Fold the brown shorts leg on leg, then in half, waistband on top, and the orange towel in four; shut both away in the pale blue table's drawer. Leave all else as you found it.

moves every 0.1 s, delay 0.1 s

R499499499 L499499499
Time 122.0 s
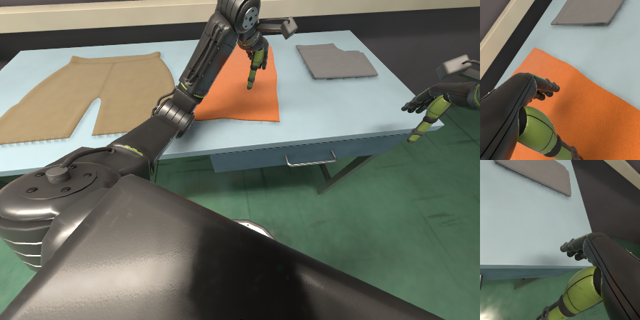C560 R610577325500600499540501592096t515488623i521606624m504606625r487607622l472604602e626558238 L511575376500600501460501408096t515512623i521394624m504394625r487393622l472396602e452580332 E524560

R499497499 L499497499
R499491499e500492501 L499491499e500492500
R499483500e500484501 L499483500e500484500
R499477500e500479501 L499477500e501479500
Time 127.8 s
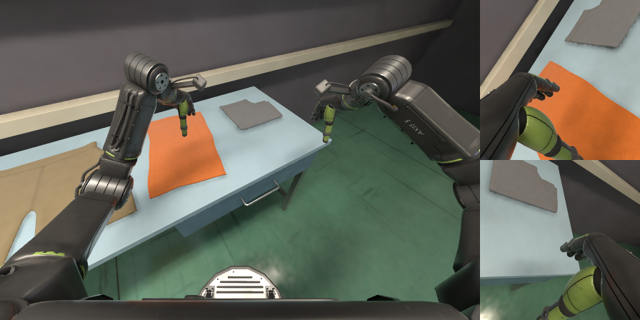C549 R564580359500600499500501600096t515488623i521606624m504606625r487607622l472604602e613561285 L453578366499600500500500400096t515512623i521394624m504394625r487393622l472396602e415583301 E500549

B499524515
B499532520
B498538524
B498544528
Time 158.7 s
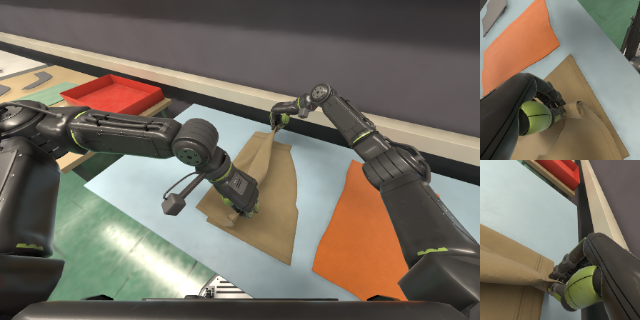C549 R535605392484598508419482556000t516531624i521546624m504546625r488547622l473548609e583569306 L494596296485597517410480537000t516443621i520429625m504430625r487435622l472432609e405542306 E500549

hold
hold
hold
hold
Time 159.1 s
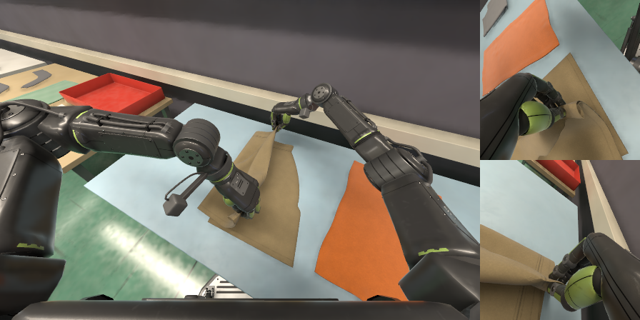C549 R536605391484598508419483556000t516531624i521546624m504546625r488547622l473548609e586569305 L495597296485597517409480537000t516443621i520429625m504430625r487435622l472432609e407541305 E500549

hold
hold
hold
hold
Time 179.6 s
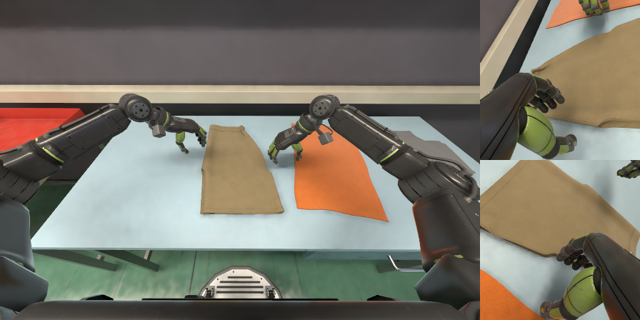C549 R542610351519598499402519508063t515507624i521583625m504585625r488583621l473589609e601570295 L456601359506600500420505441050t515485624i521421625m504420625r487420622l472418609e385560288 E500549

R495489510503514506500t500503500m500496500 L511498519499491499500
R494490512502514505500t500503500i500496500 L510499518499491499500
R492491515502515505500t500508499i500496499 L510499518499491499500
R490492516501515506500t501523496i500489498m500495499 L510499518499492499500
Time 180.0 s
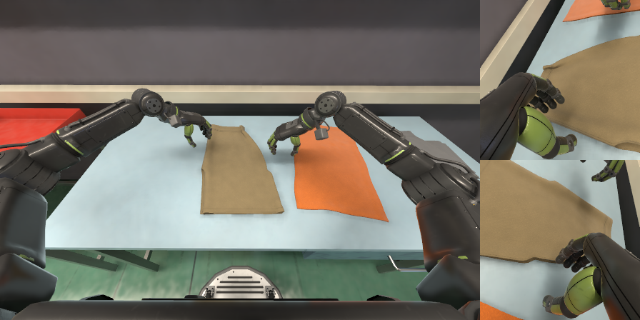C549 R539606357510600500405509530052t515513625i521580626m504581625r488580621l473582609e602570294 L461601368508600499429505430050t515485624i521421625m504420625r487420622l472418609e392560294 E500549

R490493517501515506500t500505500i500497500m500498500 L510499517498492499500
R489493519500515505500t500492501i500504501m500501500 L510500517498492499500
R487494521499515505500 L510500517499493499500
R486495522499516505500m500501500 L510501517499493499500e517496511
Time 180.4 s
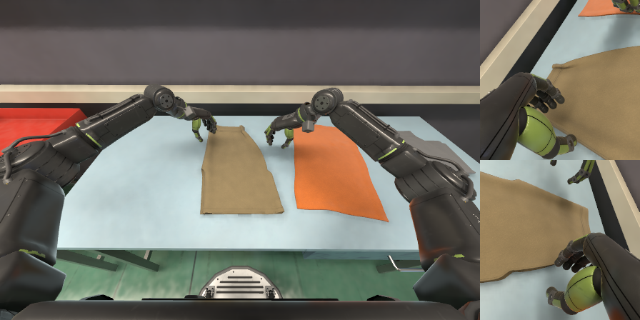C549 R534603365501600499414502551040t515522624i521576625m504578625r488580621l473582609e599570297 L465601376510599496438503421050t515485624i521421625m504420625r487420622l472418609e399560300 E500549

R486497523498516504500 L510501516498493499500
R485498525498516504500 L510500516498493499500
R483499527497516504500 L510502515498493499500
R482500528497516504500 L509503515498493499500
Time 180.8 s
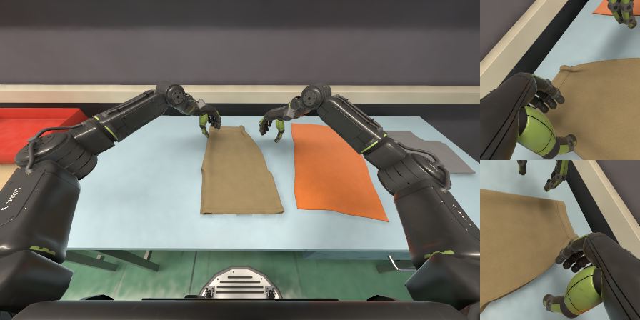C549 R528602376494600496429498571050t515515625i521579626m504579625r488580621l473582609e591570302 L470602384512599494447501415050t515485624i521421625m504420625r487420622l472418609e407558305 E500549

R481502529497516503500e469492516 L509503515499494499500
R482503529496516503500 L509503514499495498500
R485502524497513502500 L508502510498496499500
R489502516498509501500 L505502506499497499500
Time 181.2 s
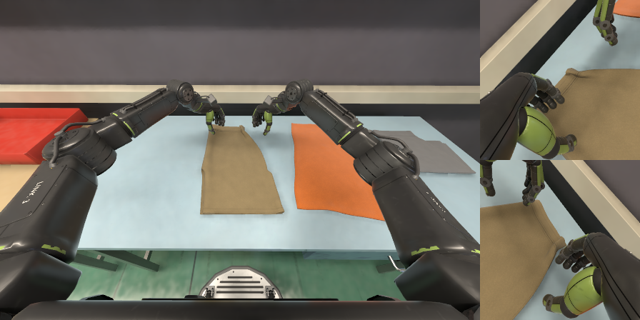C549 R519603389487599492449500586050t515515625i521579626m504579625r488580621l473582609e578567309 L474603391515599492455500411050t515485624i521421625m504420625r487420622l472418609e416559309 E500549

R494500508500505501500 L503500502
hold
hold
hold
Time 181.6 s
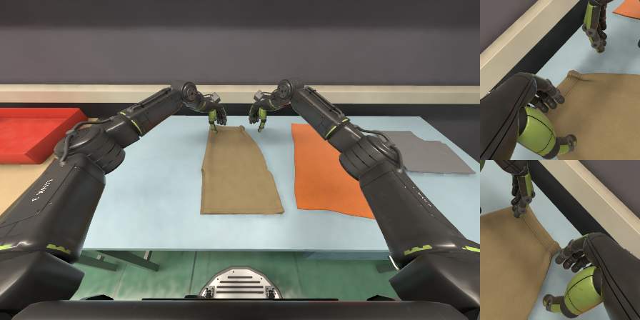C549 R516604394485598491457501590050t515515625i521579626m504579625r488580621l473582609e572566311 L476604393516598492457499410050t515485624i521421625m504420625r487420622l472418609e419559309 E500549

B501500500
B507504500
B518511500
L498501501499500500500 B529518499
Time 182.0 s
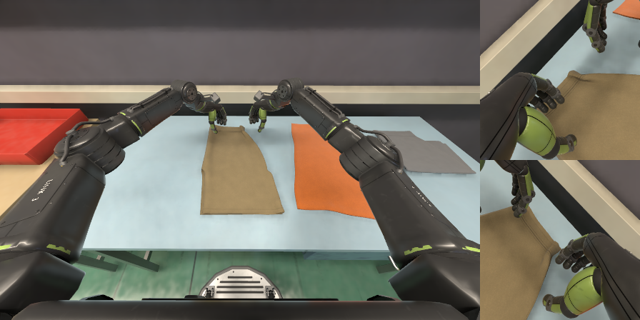C549 R516604394484598492457501590050t515515625i521579626m504579625r488580621l473582609e569566314 L476604394516598492457500410050t515485624i521421625m504420625r487420622l472418609e417559313 E500549

L496503504 B537523499
B541526499
R499499499 B540525500
B533521500
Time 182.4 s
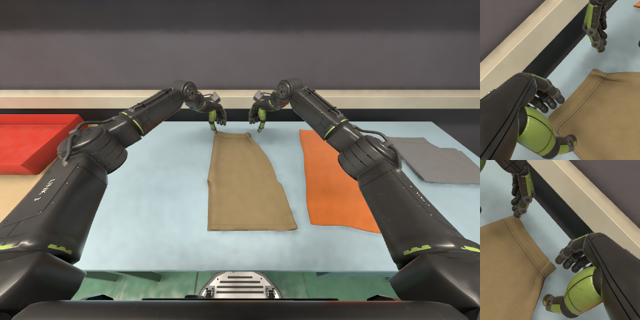C549 R516605394485598491457501590050t515515625i521579626m504579625r488580621l473582609e570566311 L476605394516598491457498410050t515485624i521421625m504420625r487420622l472418609e420559310 E500549

B524515500
R504496494 B512507499
hold
hold
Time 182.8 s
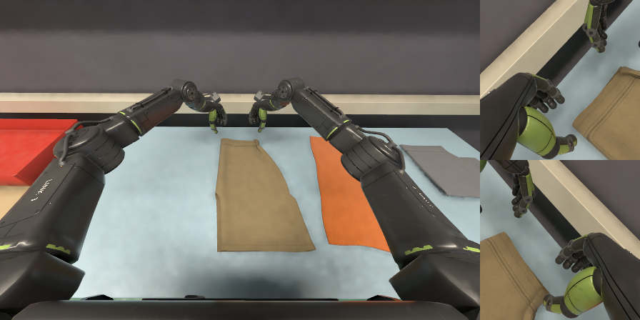C549 R517605392485598491457502590050t515515625i521579626m504579625r488580621l473582609e574566308 L477605392516598491457498410050t515485624i521421625m504420625r487420622l472418609e420558308 E500549

hold
hold
hold
hold
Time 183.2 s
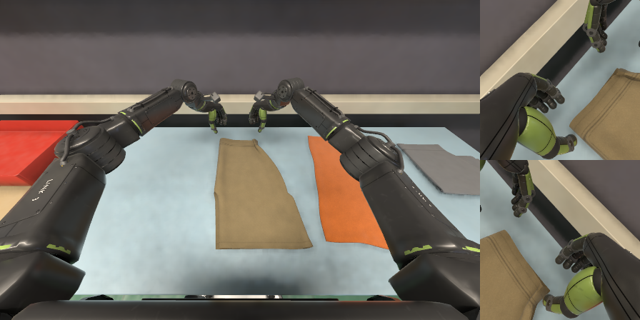C549 R516604394485598491457501590050t515515625i521579626m504579625r488580621l473582609e571566311 L476604393516598491457499410050t515485624i521421625m504420625r487420622l472418609e419559310 E500549

hold
hold
hold
R497503500 L503503500500499501500
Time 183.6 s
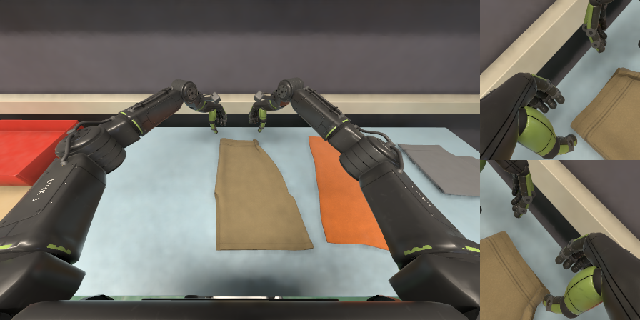C549 R516604394485598491457501590050t515515625i521579626m504579625r488580621l473582609e572566311 L476604393516598491457499410050t515485624i521421625m504420625r487420622l472418609e419559310 E500549

R494509501500501499500 L507508502
R491514502500502498500 L510513503500498502500
R491518502500502498500 L510517503500498503500
R492520501500502498500 L509519502
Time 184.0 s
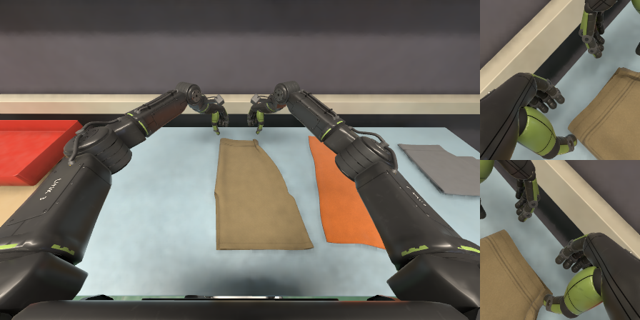C549 R514608395486599491458502591050t515515625i521579626m504579625r488580621l473582609e569567311 L478608394514599491459498409050t515485624i521421625m504420625r487420622l472418609e423560311 E500549

R494521500 L507519500500499501500
R496521499 L504520499
R499521498 L501521498
R500516498 L500517498
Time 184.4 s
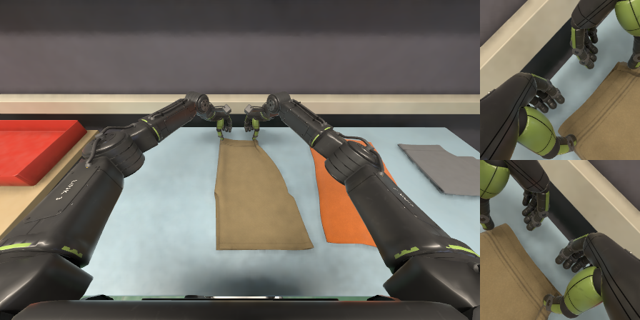C549 R511618395488599491459503591050t515515625i521579626m504579625r488580621l473582609e564570311 L481617396512599491460496408050t515485624i521421625m504420625r487420622l472418609e428564311 E500549

R500512499 L500512498
R500505499500500500500 L500505499
hold
hold
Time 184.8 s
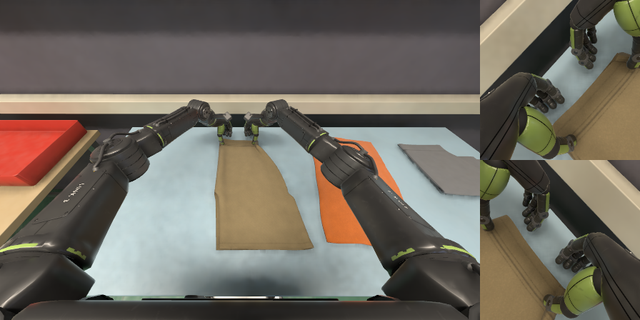C549 R511624395488599491459503591050t515515625i521579626m504579625r488580621l473582609e563573310 L481623396512599491460496408050t515486624i521421625m504420625r487420622l472418609e430567311 E500549

hold
hold
hold
R500498498 L499498498
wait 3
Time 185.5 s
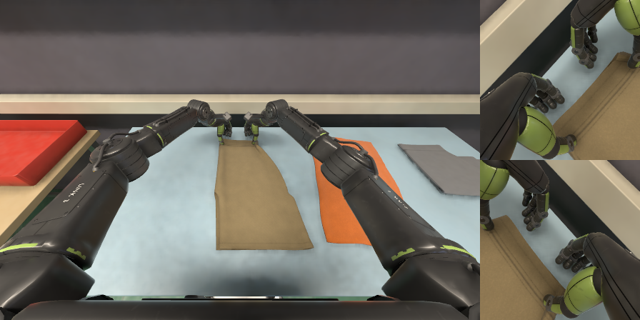C549 R511624395488599491460503591050t515515625i521579626m504579625r488580621l473582609e563573310 L481623396512599491460496408050t515486624i521421625m504420625r487420622l472418609e429567311 E500549

R500499498 L500499498
R499500498 L500501498
R499502498 L500502498
R499502498 L501502498
R500502498 L501502498
R500502498 L501502498
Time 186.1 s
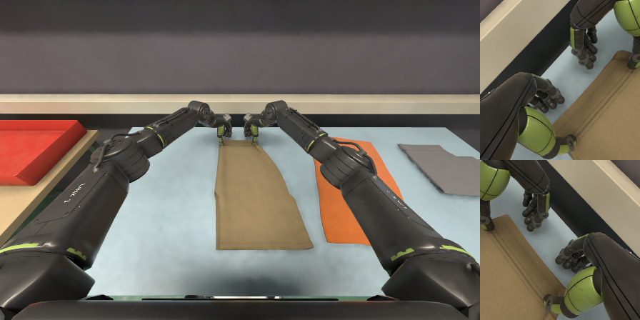C549 R511625395488599491460503591050t515515625i521579626m504579625r488580621l473582609e562573310 L481625395512599491461496408050t515485624i521421625m504420625r487420622l472418609e430568311 E500549

R500502498 L500502498
R500501498 L500502498
R500502498 L500502498
R500502498 L501502497
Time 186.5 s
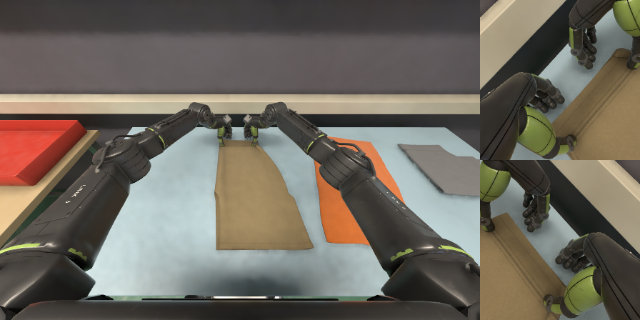C549 R511626395488599491460503591050t515515625i521579626m504579625r488580621l473582609e562574310 L481626395512599491461496408050t515485624i521421625m504420625r487420622l472418609e430568311 E500549

R500502498 L501502497
R499501498 L500502498
R499502498 L500503498
R500503498
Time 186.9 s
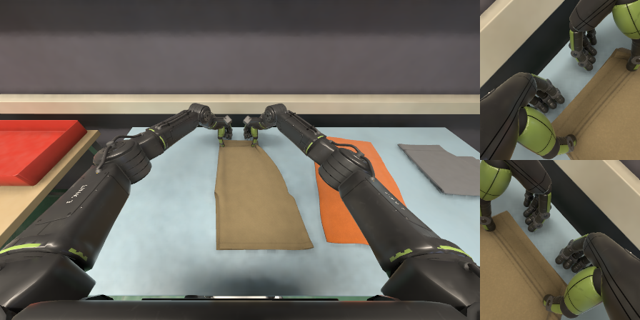C549 R510628395488599491460503591050t515515625i521579626m504579625r488580621l473582609e562575310 L481626395512599491460497408050t515485624i521421625m504421625r487420622l472418609e430569311 E500549

R500503498 Lt500501501
Rt500499500 Lm501500501
hold
hold
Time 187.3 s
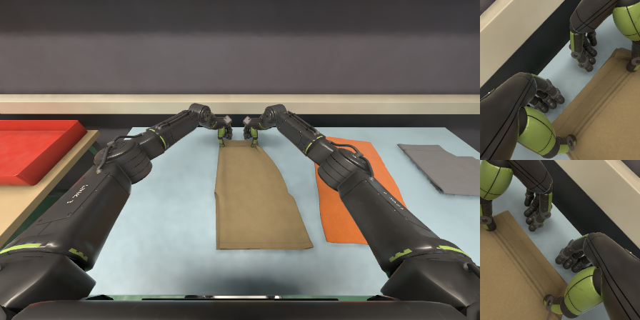C549 R510628395488599491460503591050t515515624i521579626m504579625r488580621l473582609e561575310 L481626396512599491460497408050t515485625i521421625m504421625r487420622l472418609e430569311 E500549

L501504498
R500503498
hold
Lm500499500
Lt501501500
Rt500504500i500495500m500495500r500495500l500495500 Lt500495500i500505500m500505500r500505500l500505500
Rt500505500
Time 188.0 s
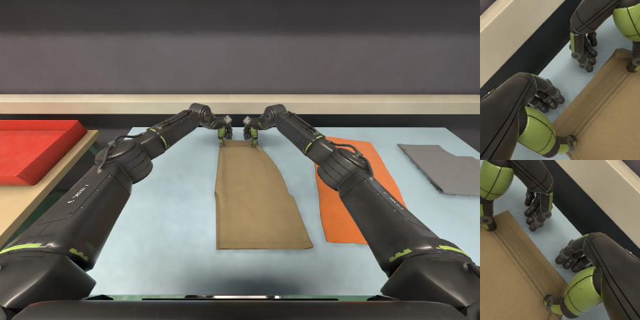C549 R510628395488599491460503591050t515515624i521579626m504579625r488580621l473582609e561575311 L482626396512599491461497408050t515486625i521421625m504421625r487420622l472418609e431569311 E500549

Ri500494500m500495500r500495500l500495500 Li500505500r500505500
R500503499i500494500m500495500r500495500l500495500 Lt501495500i500504500m499505500r500505500l500505500
Rt501504500i500494500m500495500r500495500l500495500 Lt501495500i500504500m499505500r500505500
Rt501500500i500494500m500495500r500495500l500495500 Lt501494499i500504500m500505500r500505500l501505500
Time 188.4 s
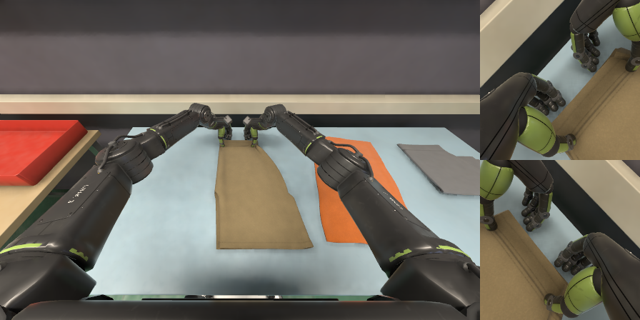C549 R510628395488599491460503591040t514516624i521571626m504572625r488573621l473574609e561575311 L482626396512599491460496408041t514484625i521427625m504428625r487428622l472426609e431569312 E500549

Ri500494500m500495500r500495500l500495500 Lt501493499i500504500m500505500r500505500l501505500
Ri500494500m500495500r500495500l500495500 Li500504500m500505500r500505500l500505500
Ri500494500m500495500r500495500l500495500 L500503498t500499500i500504500m500505500r500505500l500505500
Ri500493499m500495500r500495500l500495500 Li500504500m500505500r500505500l500505500
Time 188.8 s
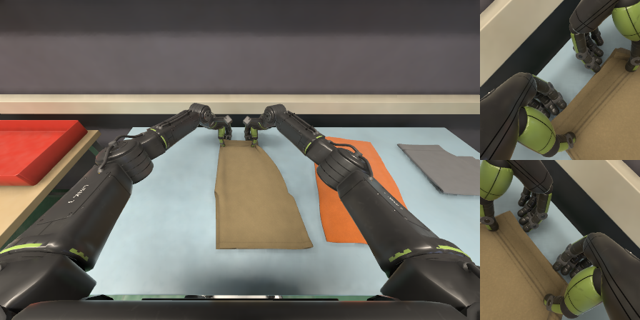C549 R510628395488599491460503591035t515515624i521565626m504566625r488567621l472569609e561575311 L482626396512599491460496408034t515482624i521432625m504434625r487433622l473431609e431569311 E500549

Ri500493499m500495500r500495500l500495500 L500503499i500504500m500505500r500505500l500505500
Ri500494500m500495500r500495500l500495500 Li500504500m500505500r500505500l500505500
R500503498i500496500m500495500r500495500l500495500 Li500505500m500505500r500505500l500505500
R500504498i500495500m500495500r500495500l500495500 L500504498i500505500m500505500r500506500l500506500
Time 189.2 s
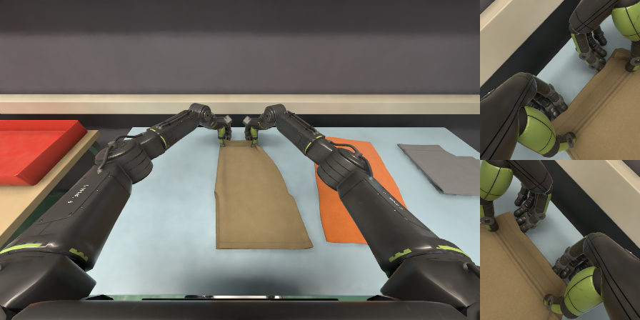C549 R510628395488599491460503591028t515515624i521557626m504559625r488560622l472562609e561575311 L482626396512599491460496408028t515482624i521437625m504440625r487440622l472438609e431569311 E500549

Ri500494500m500495500r500495500l500495500 Li500505500m500506500r500506500l500506500
Ri500494500m500495500r500495500l500495500 Li500505500m500506500r500506500l500506500
Ri500493498m500494499r500495500l500495500 Li500505500m500506499r500506500l500506500
Rm500494499r500495500l500495500 Li500506500m500506499r500506500l500506500
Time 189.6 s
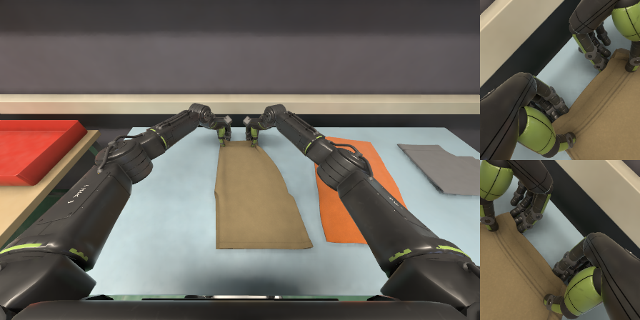C549 R510628395488599491460503591023t515515624i521552626m504555626r488555622l472556609e561575311 L482626396512599491460496408023t515482624i521442626m504446626r487447622l472445610e431569311 E500549

Rm500494499r500495500l501495500 Li500506500m500506500
R500503498t500506500i500500501m500497500r500495500 Li500506499
Rt500512499i500499500m500499499 Li500507498
Rt501517498i499496498m500497498l500499500 Lt500489499i499504499m500502499
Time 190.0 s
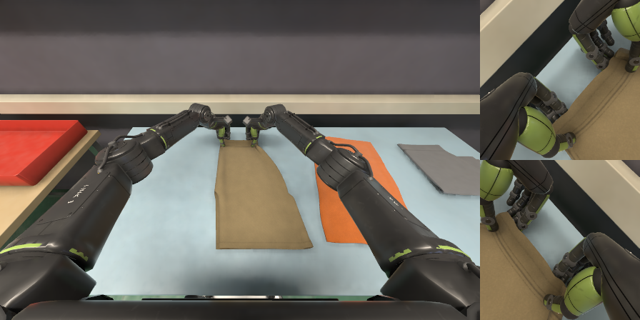C549 R510628395488599491460503591019t515515624i521548625m504550626r488549622l473550609e561575311 L482626396512599491460496408017t515482624i521449626m504452626r487452622l472450610e431569311 E500549

Rt501518498i499494498m500496498 Lt501484498i499504498m501502498
R500504499 Lt501482497i499505498m501503498
Rt500512498i500496499m501496499 Lt501485498i500505498
Rt500511498m501495499
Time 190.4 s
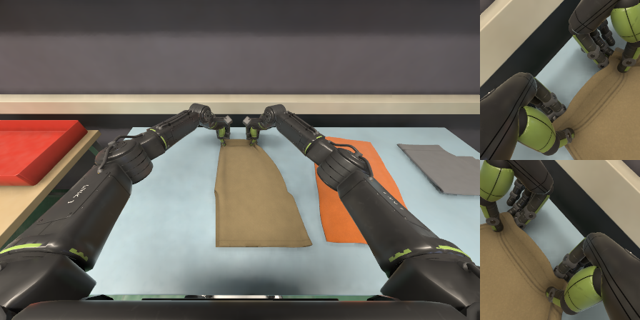C549 R510628395488599491460503591006t516526624i520545624m503549625r488547622l472549609e561575311 L482626396512599491460496408005t516473624i521453624m505454625r487452622l472450610e431569312 E500549

hold
Rt500517496i499495498m500494498 Lt500483496i499508497m500504498
R501503499t502531489i498489494m501491495 L500503499t502470489i498514493m500508496
Rt504541481i498483490m501488493 Lt504459481i497521489m501511494
